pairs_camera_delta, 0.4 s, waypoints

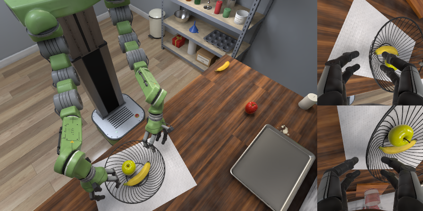R -208 340 731, 26 65 71, 80 -56 21, 52, tips 19 -34 146, 18 34 146, -18 34 147, -18 -33 147. L -14 183 835, -2 87 49, -63 37 -68, 52, tips 18 35 146, 18 -34 147, -18 -34 147, -18 34 146. Camera 922, -1 -56 -83

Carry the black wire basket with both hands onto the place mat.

R: position x=-12 y=-43 z=-56 rotation rx=-0.2 ry=-0.2 rz=-0.2 grip=+3 thumb thumb_x=+0 thumb_y=-1 thumb_z=+0 index index_x=+0 index_y=+2 index_z=+0 middle middle_x=+0 middle_y=+2 middle_z=+0 ring ring_x=+0 ring_y=-2 ring_z=+0 | L: position x=+3 y=-56 z=-45 rotation rx=+0.1 ry=-0.3 rz=-0.5 grip=+2 thumb thumb_x=+0 thumb_y=+1 thumb_z=+0 index index_x=+0 index_y=-2 index_z=+0 middle middle_x=+0 middle_y=-2 middle_z=+0 ring ring_x=+0 ring_y=+1 ring_z=+0
